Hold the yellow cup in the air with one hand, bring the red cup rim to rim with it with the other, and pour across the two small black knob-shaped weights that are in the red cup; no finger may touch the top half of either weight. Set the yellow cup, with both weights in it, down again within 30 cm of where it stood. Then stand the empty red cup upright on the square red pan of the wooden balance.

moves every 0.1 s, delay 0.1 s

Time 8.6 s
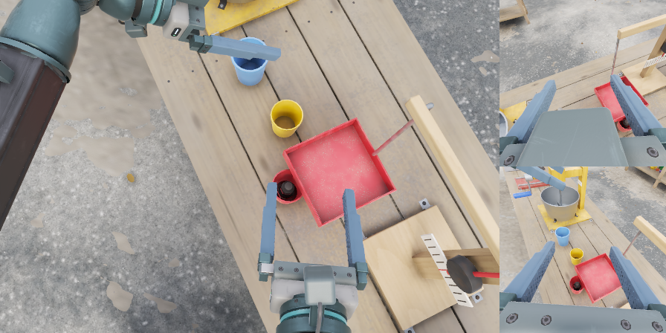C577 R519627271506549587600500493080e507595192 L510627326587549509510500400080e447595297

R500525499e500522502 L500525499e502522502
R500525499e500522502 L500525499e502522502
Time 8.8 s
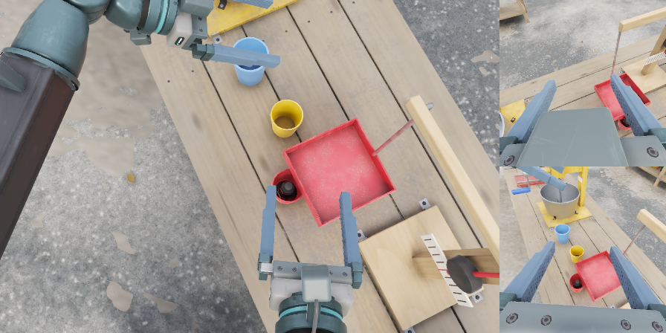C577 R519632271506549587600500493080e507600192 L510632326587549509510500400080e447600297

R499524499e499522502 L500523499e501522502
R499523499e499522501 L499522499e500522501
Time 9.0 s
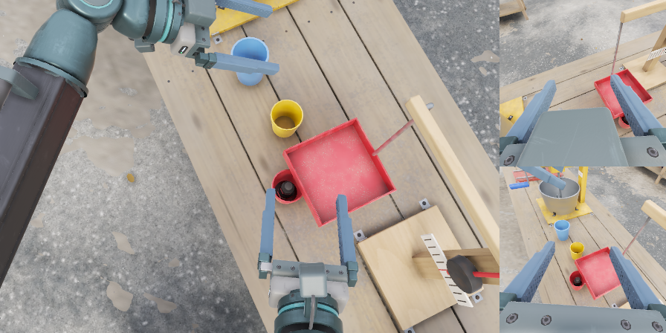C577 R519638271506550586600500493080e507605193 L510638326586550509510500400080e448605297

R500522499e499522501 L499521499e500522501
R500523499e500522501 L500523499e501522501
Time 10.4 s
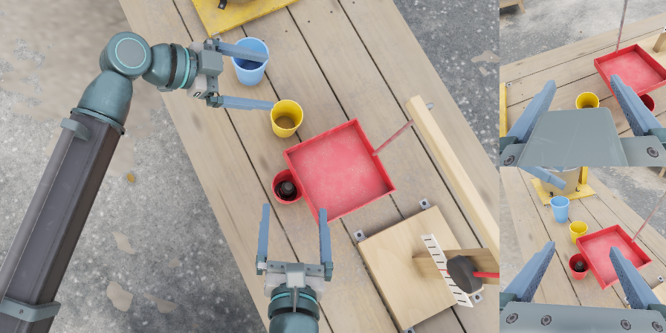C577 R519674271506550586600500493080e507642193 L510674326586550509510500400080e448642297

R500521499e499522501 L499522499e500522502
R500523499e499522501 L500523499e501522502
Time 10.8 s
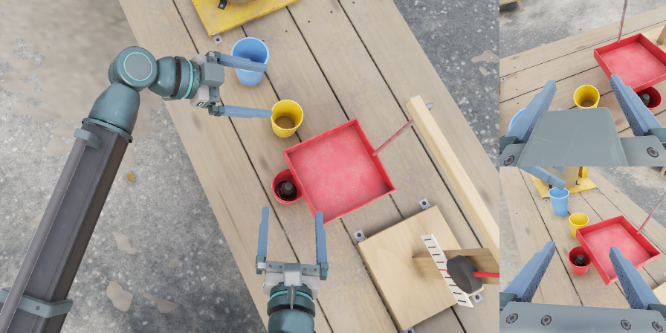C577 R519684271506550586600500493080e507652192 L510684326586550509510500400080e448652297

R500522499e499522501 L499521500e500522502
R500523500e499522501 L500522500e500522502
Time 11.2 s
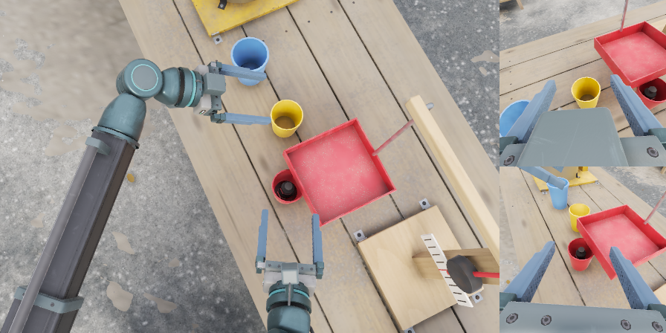C577 R519693271506550586600500493080e507660193 L510693326586550509510500400080e448660297

R500522499e499522500 L500522499e500522501
R500521499e500522500 L500521499e500522501
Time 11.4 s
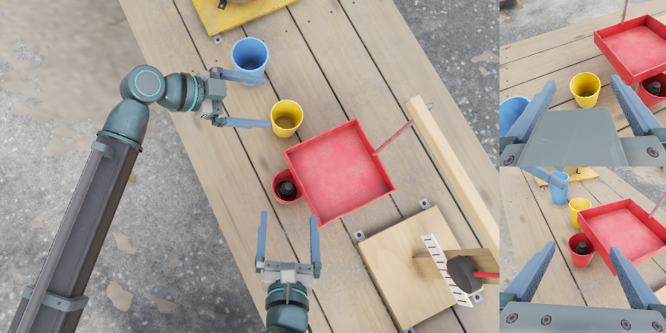C577 R518698271506550586600500493080e507665193 L510698326586550509510500400080e448665297

R500518499e499522499 L500518499e499522501
R500515499e499520498 L499514499e498520501
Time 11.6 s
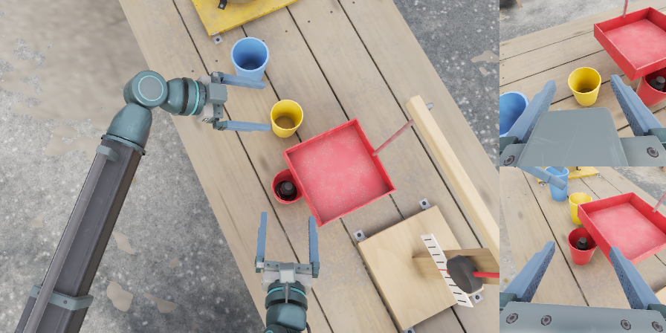C577 R519702271506550587600500493080e507670193 L510702326587549509510500400080e448670297

R500510499e499514499 L499510499e499514501
R500506499e499508500 L500506499e500508502
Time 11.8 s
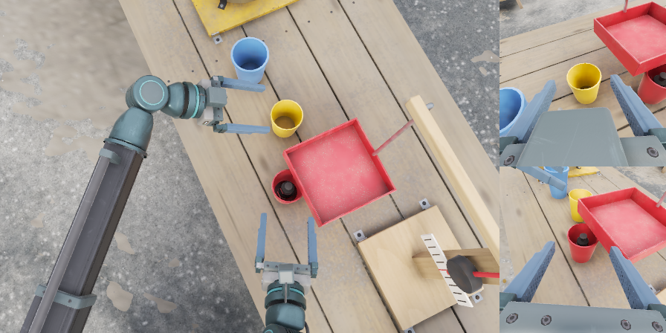C577 R519706271506549587600500493080e507674192 L510706326587548509510500400080e447674297

R500502499e499505500 Le500505502
Re499502500 L500499500
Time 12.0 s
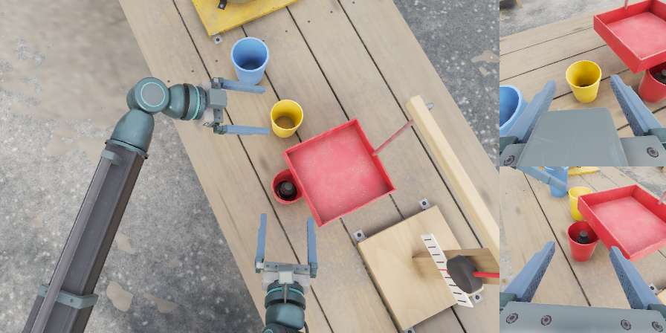C577 R519707271506549587600500493080e507676192 L510707326587548509510500400080e447676297

hold
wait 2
R500500499 L500500499
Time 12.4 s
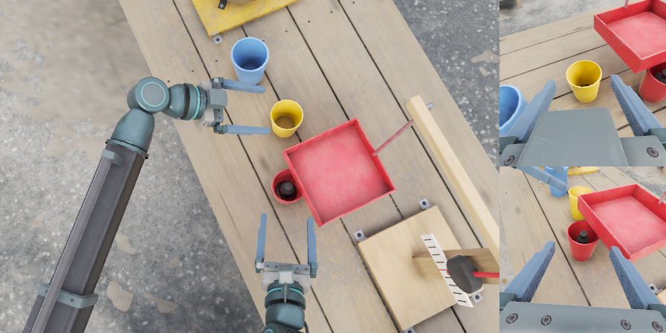C577 R519707271506549587600500493080e507676192 L510707326587548509510500400080e447676297

R500506499e499509500 L500506499e500509501
R499514500e499516501 L500514499e500516501
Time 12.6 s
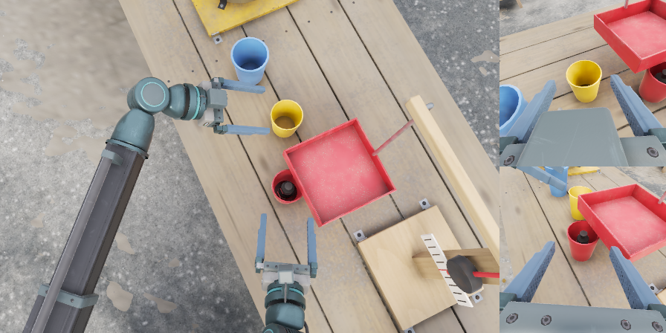C577 R519707271506549587600500493080e507677192 L510707326587549509510500400080e447677297

R499522500e499520502 L499521499e500520501
R500526499e500522502 L499526499e501522502
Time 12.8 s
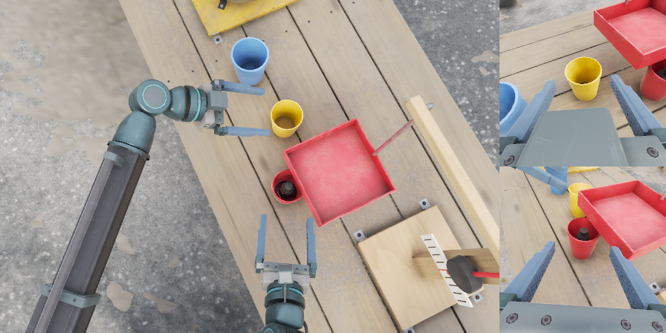C577 R518712271506549587600500493080e507682192 L510712326587549509510500400080e447682297

R500526499e500522502 L500525499e502522502
R500523499e499522501 L501522499e501522502
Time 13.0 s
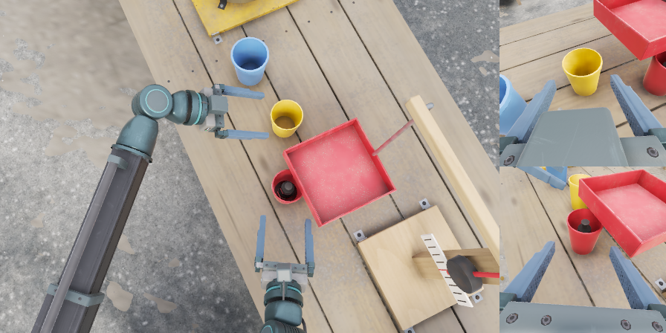C577 R519716271506550587600500493080e507685192 L510716326586550509510500400080e447685297

R500522499e499522500 L500522500e500522502
R500521499e499522500 L499521500e500522502
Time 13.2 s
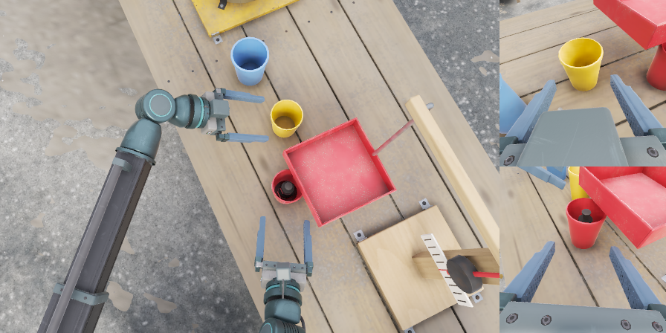C577 R519722271506550586600500493080e507690193 L510722326586550509510500400080e448690297

R500517500e499522499 L499517499e498522501
R500509500e499515499 L500509499e498515501
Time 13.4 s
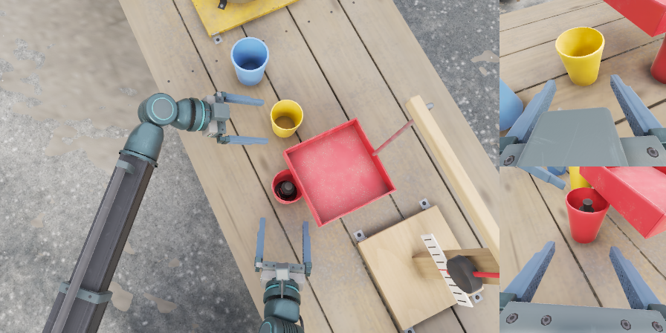C577 R519728271506550587600500493080e507697192 L510728326587549509510500400080e447697297

R500502499e499505499 Le500505501
Re499500500
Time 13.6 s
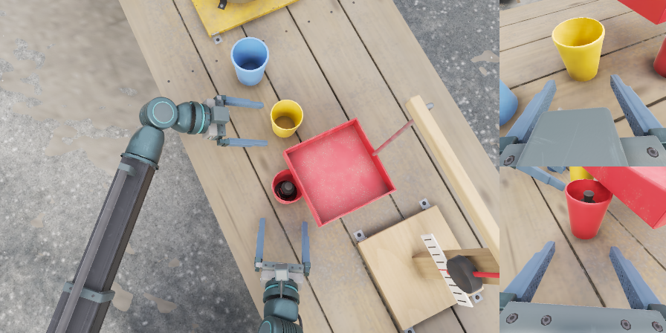C577 R519729271506549587600500493080e507699192 L510730326587548509510500400080e447699297

hold
hold
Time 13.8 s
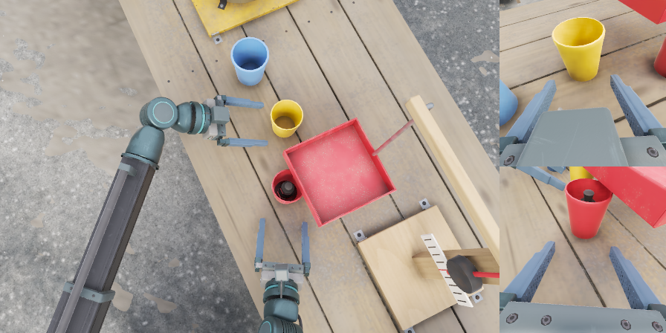C577 R519729271506549587600500493080e507699192 L510729326587548509510500400080e447699297

R500498509 L507498500
R501498518 L514498500
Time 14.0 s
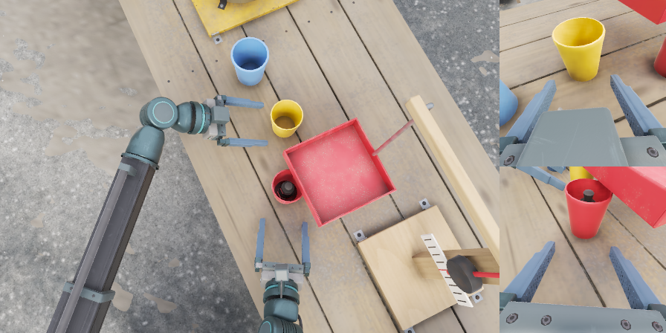C577 R519729271506549587600500493080e507698192 L510729326587548509510500401080e447698297

R503498524 L519498500
R503498525501500500500 L520497500500500499500
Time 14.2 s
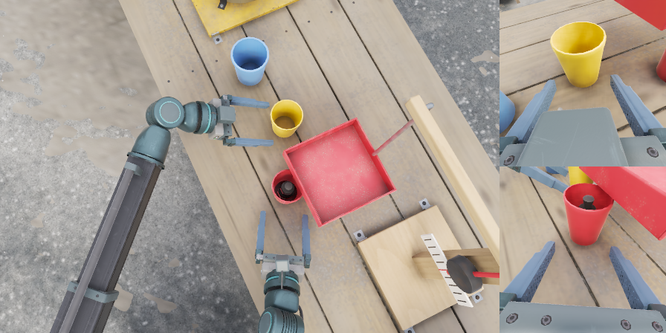C577 R519729276506549587600500493080e507698196 L514729326587548509510500400080e450698297

R502498525 L519497501
R501498523 L518498501
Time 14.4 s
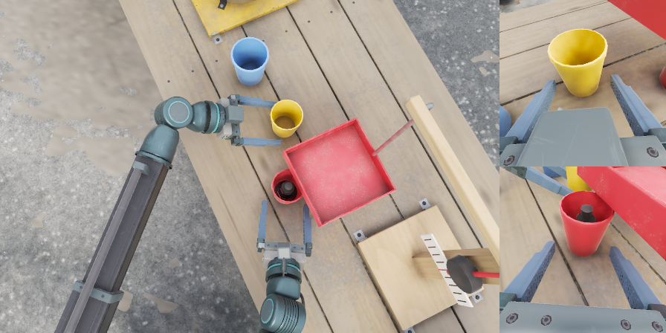C577 R520729282506548587600500493080e508698202 L519729326587548509510500400080e454698297

R501498520 L517498501
R501498518 L514498501
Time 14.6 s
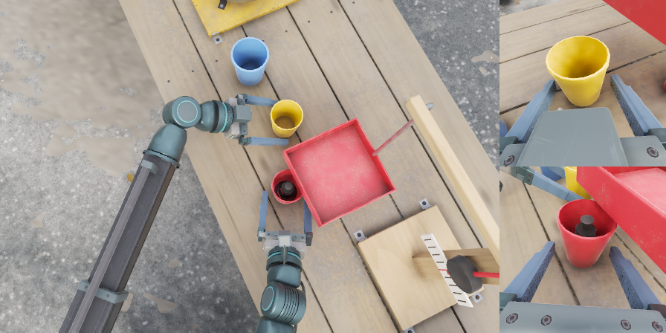C577 R520729287506548587600500493080e509698207 L523729327587548509510500400080e458698298

R501498515 L512498500
R501498511 L509498500
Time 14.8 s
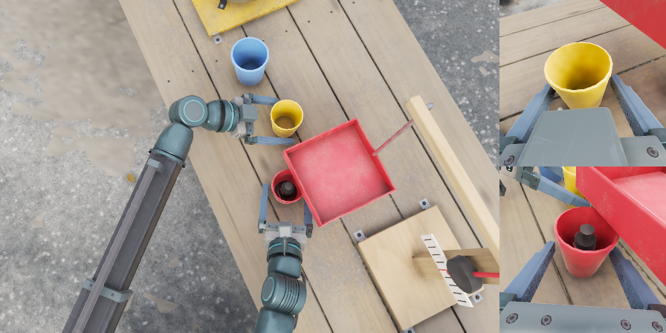C577 R520729291506548587600500493080e509698213 L526729327587548509510500400080e462698298

R501498505 L505498500
R500498501
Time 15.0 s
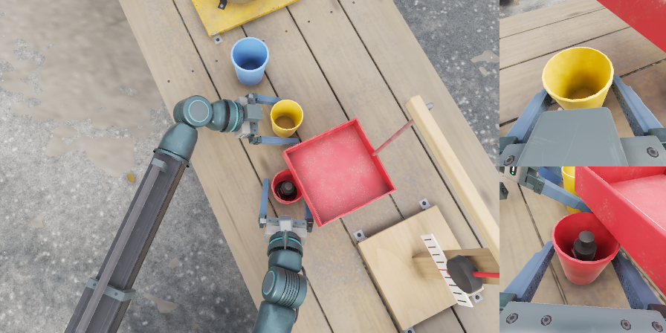C577 R521729293506548587600500493080e510698214 L528729327587548509510500400080e462698298

hold
R500498499500500500492 L499498499500500500492
hold
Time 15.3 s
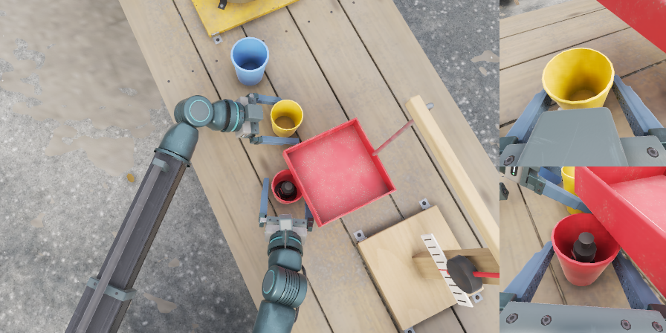C577 R521729293506548587600500493080e510698214 L528729327587548509510500400080e463698299

hold
L500498500500500500492
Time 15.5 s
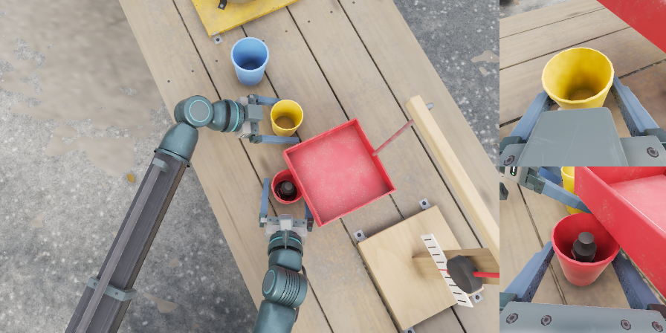C577 R521729293506548587600500493073e510698214 L528729327587548509510500400072e463698298

R499498500500500500492
L500497499500500499492
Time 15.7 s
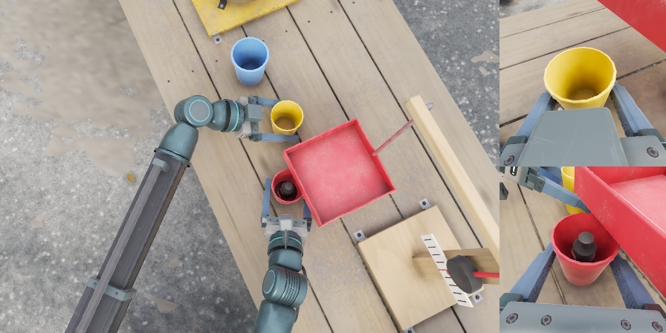C577 R521729293506548587600500493066e510698214 L528729327587548509510500400067e463698299

R500498499500500500492
R500498499
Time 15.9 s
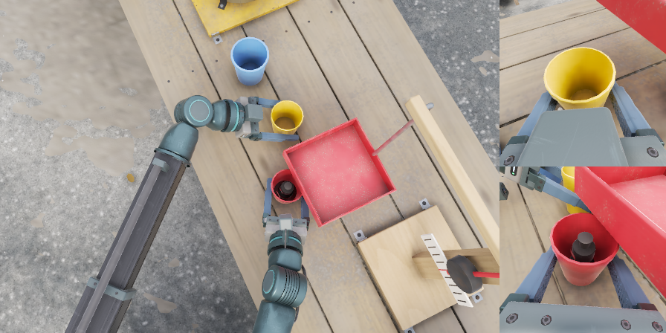C577 R521729293506548587600500493063e510698214 L528729327587548508510500400064e463698299

L499498500500500500492
hold
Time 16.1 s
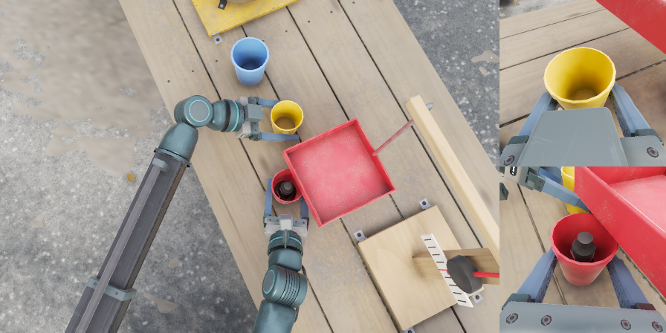C577 R521729293506548587600500493062e510698214 L528729327587548509510500400063e463698299

R500498498501500499492 L500498499500500500492
R499496494 L500498499
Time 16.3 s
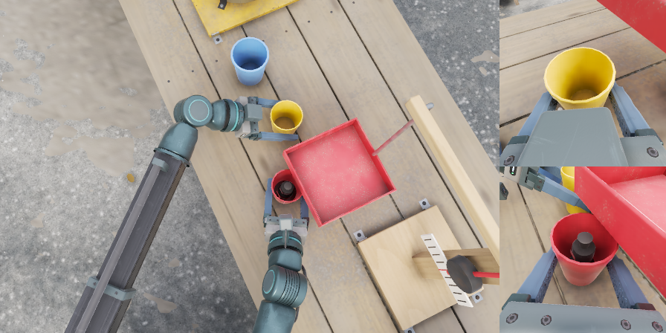C577 R521729293506548587600500493062e510698214 L528729327587548508510500400063e463698299

R499495489502500500500
R499494484502500500500
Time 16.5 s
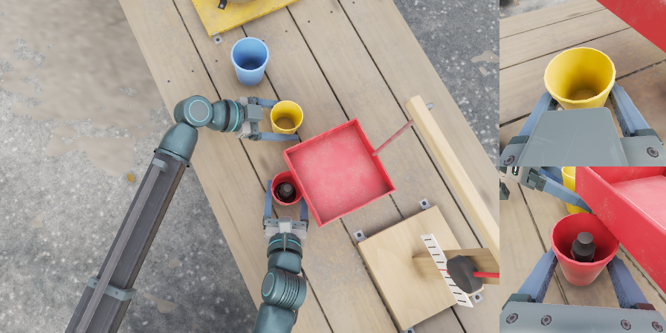C577 R520729291507547588600500493062e509699213 L528729327587548509510500400063e463699299

R498495480
R498496477
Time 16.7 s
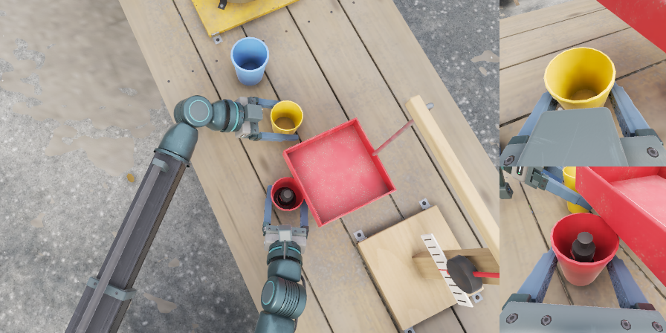C577 R520728288507546588600500493062e509699209 L528729327587548508510500400063e463699299

R498496477
R498497477500500500500
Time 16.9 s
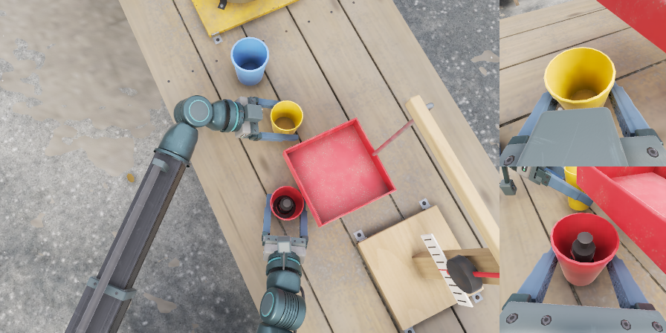C577 R520728283507546589600500493062e509699204 L528729327587548508510500400063e463699299

R498497477
R497498476
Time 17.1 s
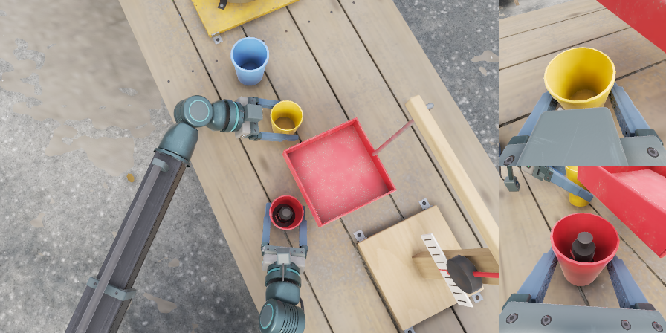C577 R520728278507546589600500493062e508699199 L528729327587548508510500400063e463699299

R498498478
R498498480
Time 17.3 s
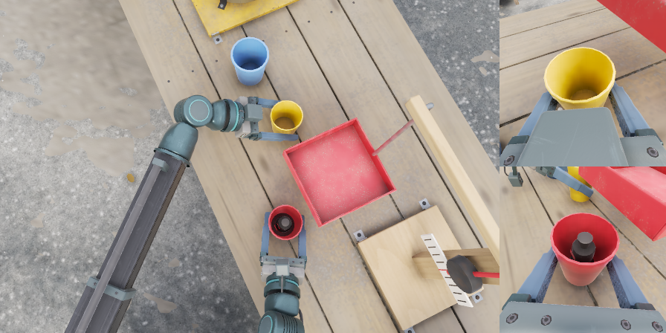C577 R519728273507546589600500493062e507698194 L528729327587548508510500400063e463698299

R499498486
R499498493
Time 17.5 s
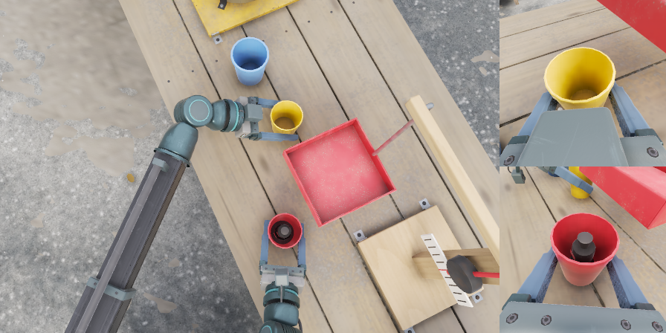C577 R519728269507546589600500493062e507698190 L528729327587548508510500400063e463698299

hold
hold
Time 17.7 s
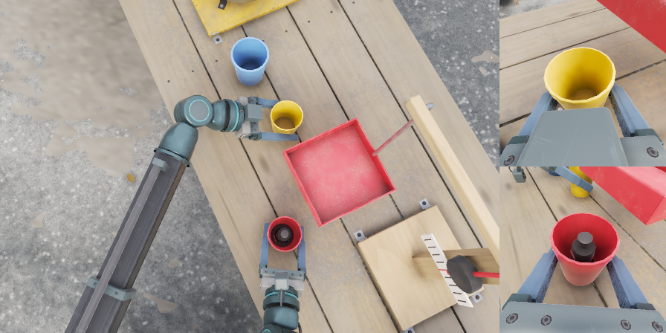C577 R519728268507546589600500493062e506698189 L528729327587548508510500400063e463698299

hold
R500496499 L500496499
R500491499e500494500 L500491499e500494501
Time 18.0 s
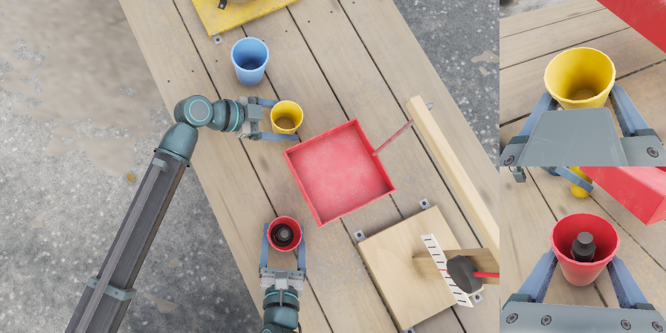C577 R519728268507546589600500493062e506698189 L528729327587548508510500400063e463698299

R500484499e500487500 L500484499e500487501
R500477499e500481500 L499477500e500481501
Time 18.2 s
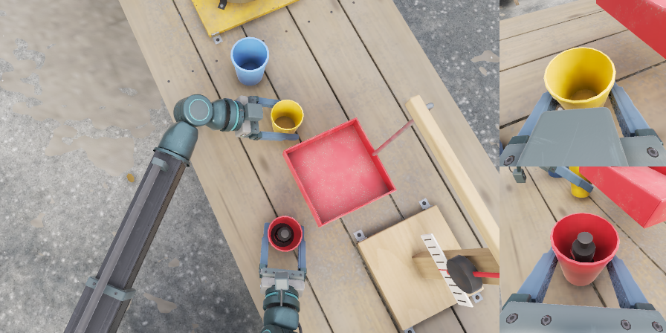C577 R519726268507546589600500493062e506697189 L528727327587548508510500400063e463697299

R500472499e499478499 L499472500e499478501
R500469499e499478498 L499469499e498478500
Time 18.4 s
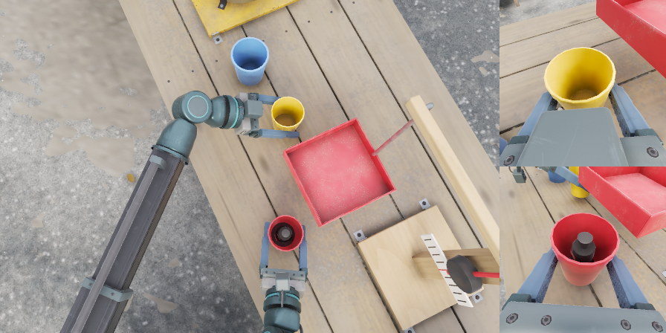C577 R519721268507546589600500492062e506693189 L528722327587548508510500400063e463693299

R499470499e499478499 L500470499e499478500
R499472499e499478500 L500472499e500478501
